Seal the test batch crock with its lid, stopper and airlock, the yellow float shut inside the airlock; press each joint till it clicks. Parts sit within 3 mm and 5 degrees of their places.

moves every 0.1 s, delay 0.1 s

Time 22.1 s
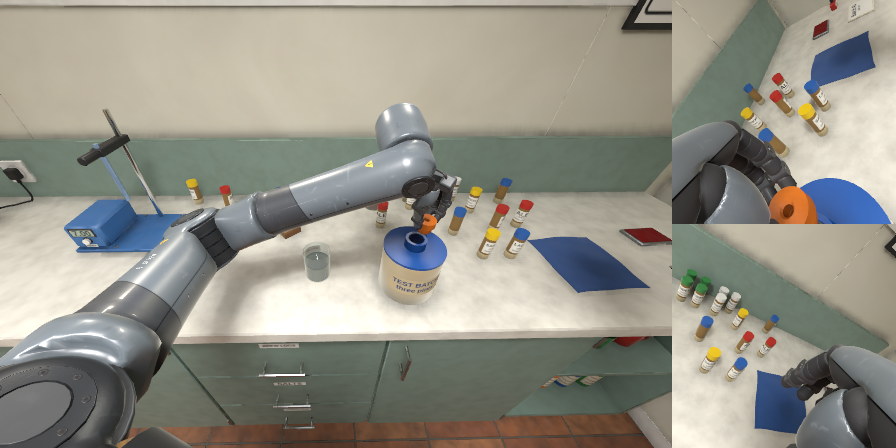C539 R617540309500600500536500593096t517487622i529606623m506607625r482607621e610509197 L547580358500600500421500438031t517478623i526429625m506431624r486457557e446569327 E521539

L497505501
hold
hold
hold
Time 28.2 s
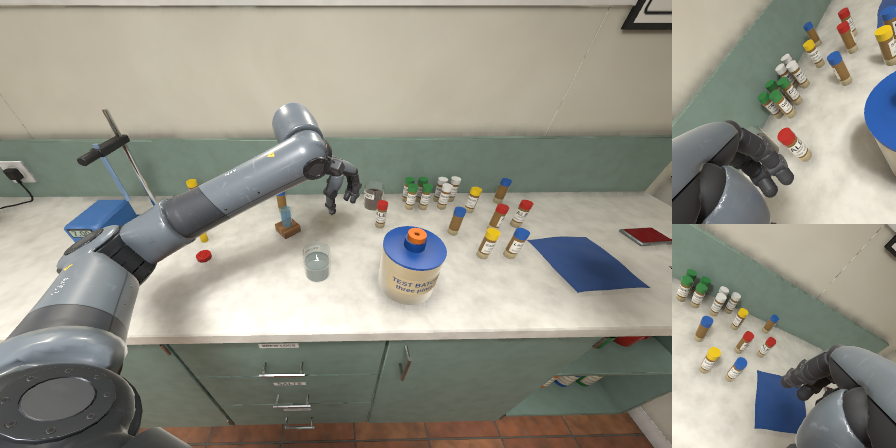C539 R617540309500600500536500593096t517487622i529606623m506607625r482607621e610509197 L500584381500600500439500421050t517487623i527420624m506420625r487460567e413570315 E521539

L460513528500492501500
L460513528500492501500
L461514528500492500500
L460514528501492500500
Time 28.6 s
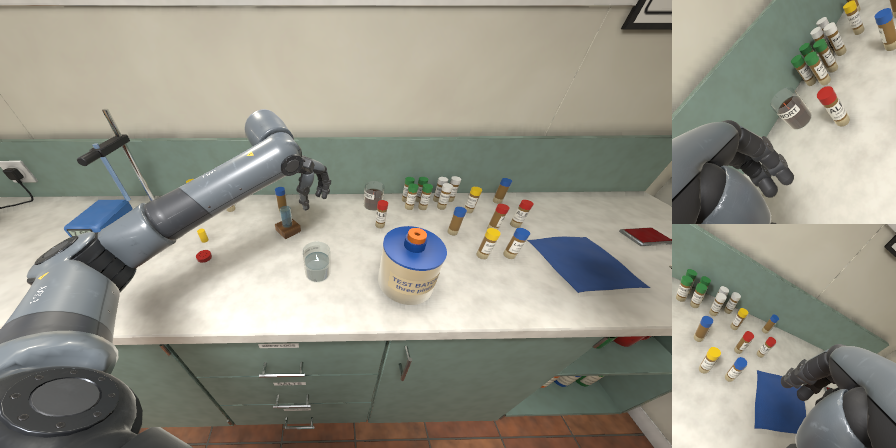C539 R617540309500600500536500593096t517487622i529606623m506607625r482607621e610509197 L484589392500600499448499415050t517487623i527420624m506420625r487460567e410570312 E521539

L461514527501493500500
L463514526500494500500
L468513523500496501500e498497499
L474511518501497501500
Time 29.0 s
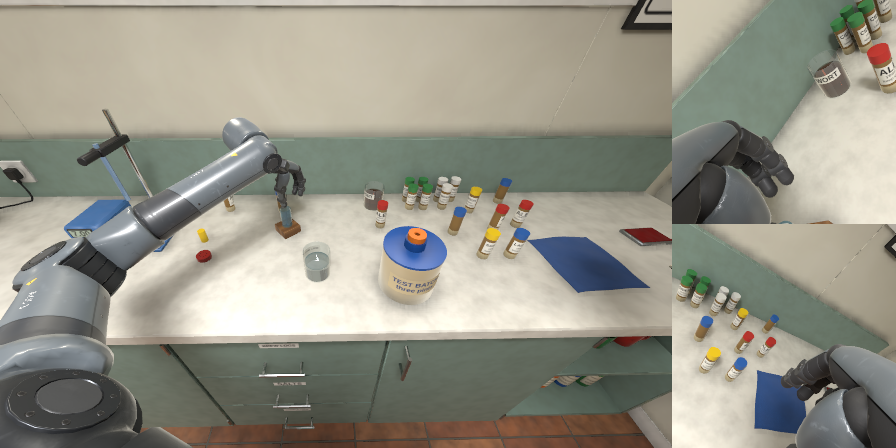C539 R617540309500600500536500593096t517487622i529606623m506607625r482607621e610509197 L467595404500600499457500409050t517487623i527420624m506420625r487460567e407570310 E521539

L482507512501498500500
L489504507500498500500
L496502503
hold
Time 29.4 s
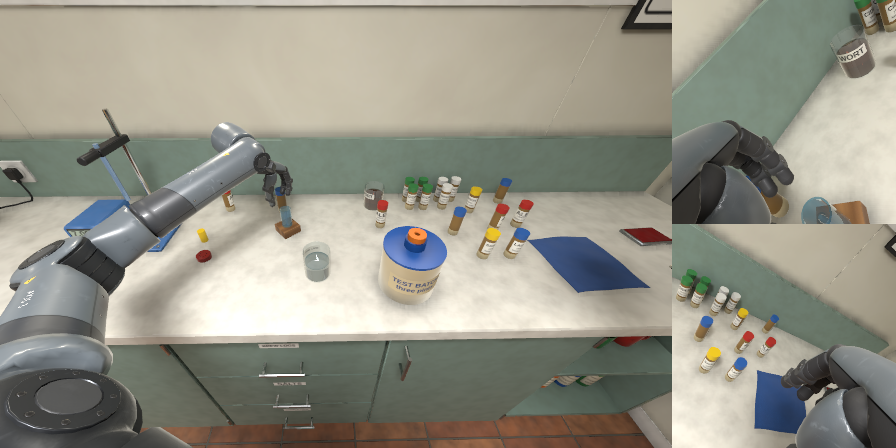C539 R617540309500600500536500593096t517487622i529606623m506607625r482607621e610509197 L458599410500600499461500408050t517487623i527420624m506420625r487460567e407570310 E521539

L500500500
hold
L500500500
L502502500
L504505501
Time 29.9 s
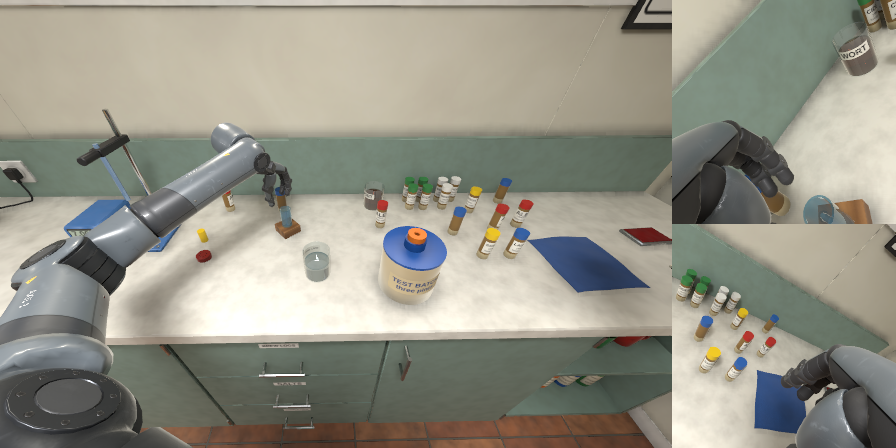C539 R617540309500600500536500593096t517487622i529606623m506607625r482607621e610509197 L458599410500600500461500408050t517487623i527420624m506420625r487460567e407570310 E521539

L506510502
L507515502
L506519501
L503520501
